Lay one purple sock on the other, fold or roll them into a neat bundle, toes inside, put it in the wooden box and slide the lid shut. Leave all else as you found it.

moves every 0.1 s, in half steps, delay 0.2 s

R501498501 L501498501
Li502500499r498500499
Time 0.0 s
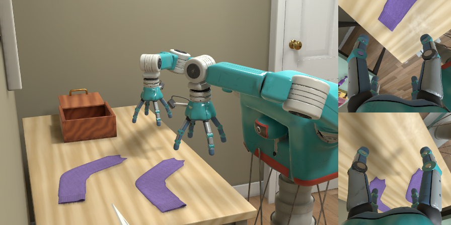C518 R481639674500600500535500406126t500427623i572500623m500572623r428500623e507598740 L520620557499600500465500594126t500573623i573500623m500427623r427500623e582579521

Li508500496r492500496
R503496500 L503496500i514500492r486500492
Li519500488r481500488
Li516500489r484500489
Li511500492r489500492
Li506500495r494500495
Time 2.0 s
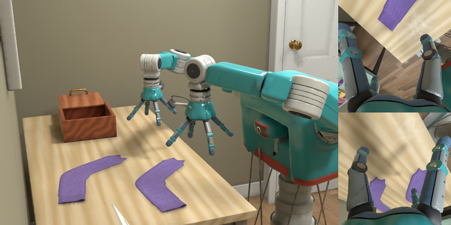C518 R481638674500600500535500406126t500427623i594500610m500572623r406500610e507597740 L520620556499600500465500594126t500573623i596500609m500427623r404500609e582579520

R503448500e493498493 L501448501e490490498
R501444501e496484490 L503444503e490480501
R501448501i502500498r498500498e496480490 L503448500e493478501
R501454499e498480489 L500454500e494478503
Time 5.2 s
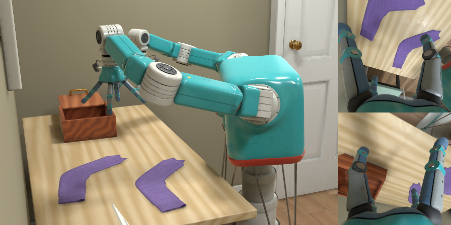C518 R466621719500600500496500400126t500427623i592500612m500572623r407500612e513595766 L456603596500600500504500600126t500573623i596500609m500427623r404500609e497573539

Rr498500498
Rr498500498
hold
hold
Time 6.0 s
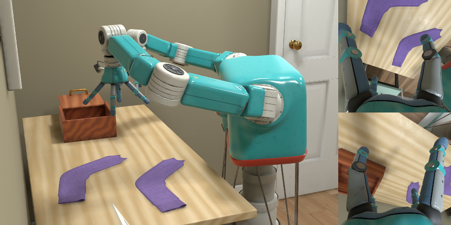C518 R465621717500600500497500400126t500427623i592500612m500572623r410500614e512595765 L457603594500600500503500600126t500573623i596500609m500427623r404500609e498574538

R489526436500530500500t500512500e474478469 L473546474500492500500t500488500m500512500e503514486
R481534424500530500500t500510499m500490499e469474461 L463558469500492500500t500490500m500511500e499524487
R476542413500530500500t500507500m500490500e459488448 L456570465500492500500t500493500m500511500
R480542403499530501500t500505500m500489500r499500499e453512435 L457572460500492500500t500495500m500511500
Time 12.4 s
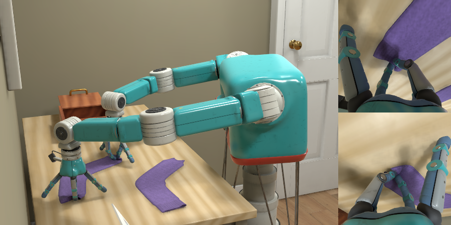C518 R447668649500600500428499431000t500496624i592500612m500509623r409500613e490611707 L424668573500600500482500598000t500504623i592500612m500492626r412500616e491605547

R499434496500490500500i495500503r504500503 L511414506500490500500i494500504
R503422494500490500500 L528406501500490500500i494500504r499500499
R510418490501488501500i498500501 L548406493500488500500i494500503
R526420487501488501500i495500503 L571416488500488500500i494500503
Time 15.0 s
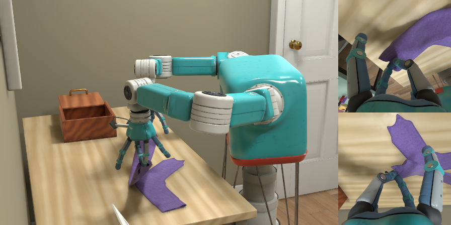C518 R479638638500600499450499414000t500496624i575500622m500509623r415500618e489598709 L479638563500600501456499590000t500504623i575500622m500492626r418500619e525583506

R561560503489500505500 L558560495510500505500
R559564505490500507500 L558566492510500505500
R556564505491500505500 L554566490510500505500
R551560504490500504500 L548562490510500505500
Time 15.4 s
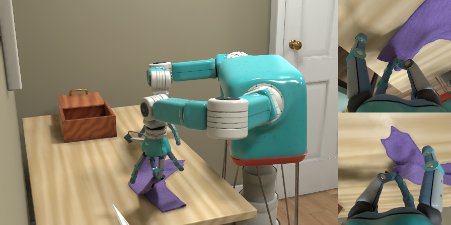C518 R489650638496600493450492414000t500496624i575500622m500509623r415500618e489605713 L489650562497600507456492589000t500504623i575500622m500492626r417500619e533585502

R544552506490500504500 L541554491510498505500
R532540505490500504500 L531542493510498505500
R523528504491500505500e505520517 L521528494510500505500
R513514502 L513514496
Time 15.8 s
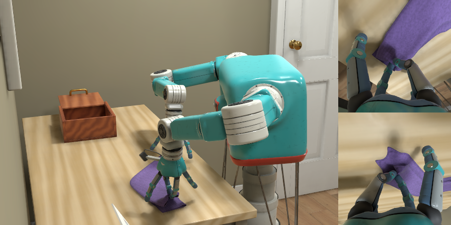C518 R499663639492599486450484415000t500496624i575500622m500509623r415500618e491615717 L498663561494599514456484588000t500504623i575500622m500492626r417500619e542586498

R504504502499500501500 L504502499501500501500
hold
hold
R503496503t500534466m500457452 L503498497t500467469m500545444r497500498
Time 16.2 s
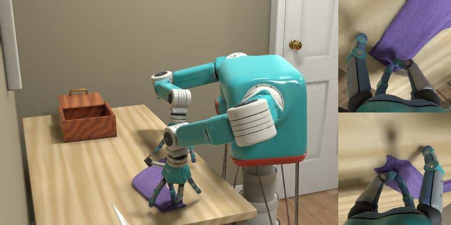C518 R501666639490598483450480415000t500496624i575500622m500509623r415500618e492617719 L500666560492598518456480588000t500504623i575500622m500492626r417500619e546586497

R505496506t500524478i506500498m500466468r497500498 L504498493t500479482i505500497m500536464r496500497
R508498512t500501493i514500492m500492491r496500497 L507498488t500503495i513500493m500511486r491500493
R511498517t500479499i516500491m500515499r491500493 L510496485t500526500i516500491m500478497r492500494
R515494522t500477500m500521501 L512494478t500529501i514500491m500472498r487500489
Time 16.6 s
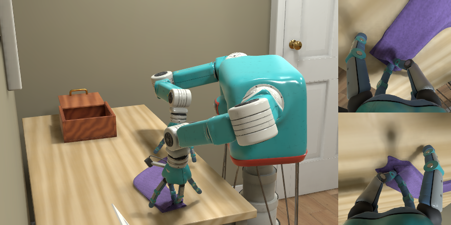C518 R502666641490598483450480416000t500495623i581500620m500507622r414500617e492618720 L501666558492598518456481588000t500505622i580500620m500492625r416500618e547585497

R518492527t500477501i510500492m500524503r492500494 L515494472t500531502i509500493m500467501
R519490529t500490500m500512502r494500495 L517490468t500514501i506500494m500482501
R519484529500498500500t500498500m500504501r497500497 L517484471500502500500t500504500i504500496m500494500
R513470523503490500500t500502501r497500497 L510472482497514500500t500498500m500500501r497500497
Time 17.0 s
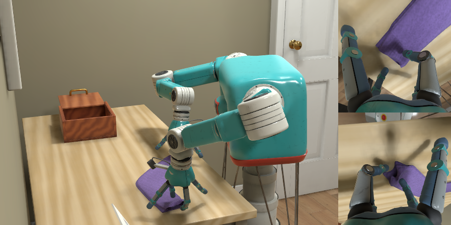C518 R504665645490598483450480415040t500472623i593500611m500526623r407500612e493618724 L503666554492598518456480588055t500535623i593500611m500467622r408500612e552583496

R508454517507482499500m500499500 L506458497496526501500r497500497
R501436518509478497500t500501500 L498446518493532501500i501500500
R495426530509478497500 L492442538493534501500m500501500
R476426556507478499500 L481452570493534501500
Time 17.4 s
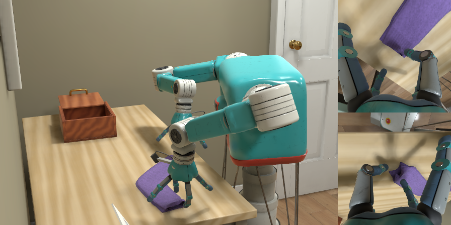C518 R507658650492599485458483411041t500473623i596500609m500528623r404500609e492613727 L505659551493598516468482593058t500535623i596500608m500464623r408500612e558578497

R455432578507478499500 L474466598493534498500e378540519
R439442593509476497500 L481474620493532498500e352542540
R433452598509476497500 L492478626493532501500e349536562
R433456601507478499500 L510482625493532501500e356530580
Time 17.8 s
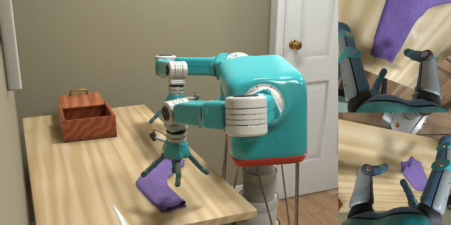C518 R500643663495599489473488404041t500473623i596500608m500527623r404500608e494602738 L501650568497599512492488599057t500535623i596500608m500465623r408500612e543583498

R433454601508478500500 L519484622493534501500e367520595
R433456598508476500500 L516490619493534501500e377518615
R435458594508476500500 L507498619494532500500e394516627
R442462584508476500500 L502506622494532500500e411512636
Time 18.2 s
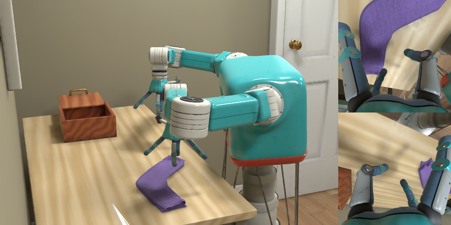C518 R484632688499600495492495400041t500473623i596500608m500527623r404500608e505594758 L503647598499600506520494598057t500535623i596500609m500465623r408500612e505590521

R452466572509478497500e521476519 L499512622496534501500
R463472557507486499500e518466513 L498514620496534501500
R473478542 L499514613494532500500
R487488524 L500520599496520501500
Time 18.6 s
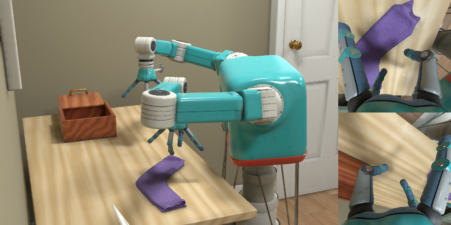C518 R473625704501600500507500400041t500473623i596500608m500527623r404500608e510588763 L502649623500600502543498590057t500535623i596500609m500465623r408500612e489593551

L500526579
L501534548
L501536524
L500524508
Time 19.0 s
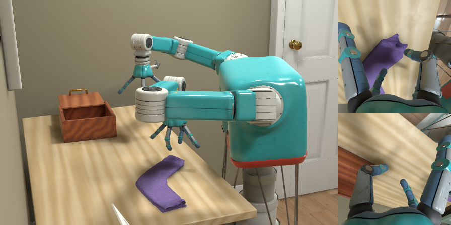C518 R471624707500600500507500400041t500473623i596500608m500527623r404500608e512587764 L502655640500600499551501586057t500535623i596500609m500465623r408500612e486597570

hold
R503496500
hold
L503500500
L503514500
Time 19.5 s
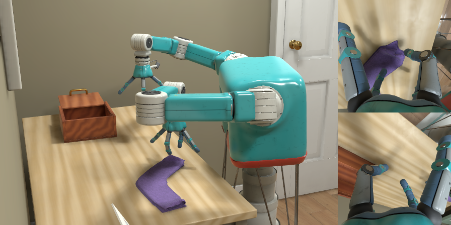C518 R471624707500600501507501400041t500473623i596500608m500527623r404500608e511587764 L502658642499600500551500586057t500535623i596500609m500465623r408500612e486599571

L503532500499500501500
L503542500497500500500
L503542500497500500500
L500534500
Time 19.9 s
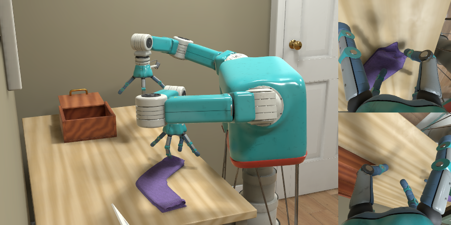C518 R471624707500600501507501400041t500473623i596500608m500527623r404500608e512587764 L502663642499600499551501586057t500535623i596500609m500465623r408500612e486601571

L501526499
L503516500
hold
L503510500t500500501
